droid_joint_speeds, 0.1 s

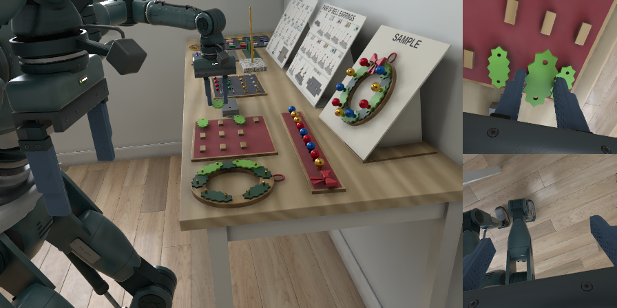R joints 115 79 -88 136 -67 104 -120, 281 -289 1044, 0 0 -100, 0 -100 0, 110. L joints 93 94 -100 123 86 -84 -48, 319 411 894, 0 0 -100, -97 -22 0, 33. Torso joints 361. Base. Camera 503 -670 1253, -13 89 -43, 99 11 -7

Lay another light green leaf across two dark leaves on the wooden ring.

[0.00, 0.00, 0.00, 0.00, 0.00, 0.00, 0.01, 0.00, -0.07, -0.48, 0.12, 0.36, 0.04, 0.00, 1.08, 0.78, 0.000, 0.000, 0.000, 0.00]
